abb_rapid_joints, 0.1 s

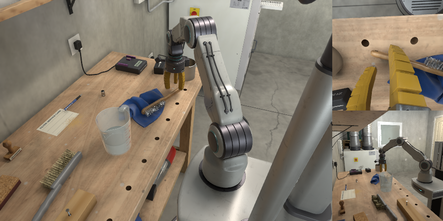R joints 52 46 78 57 115, 371 -397 927, 0 0 -100, -22 97 1, 50. Torso joints 479. Camera 46 533 1601, 28 -71 -64, -93 -36 -1
MoveAbsJ [51.9,45.6,77.7,57.0,115.2], vmax, fine, tool0;
g_MoveTo 49.7;
Set_torso [478.7];

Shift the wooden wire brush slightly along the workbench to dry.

MoveAbsJ [51.9,46.6,78.7,54.6,116.2], vmax, fine, tool0;
g_MoveTo 56.2;
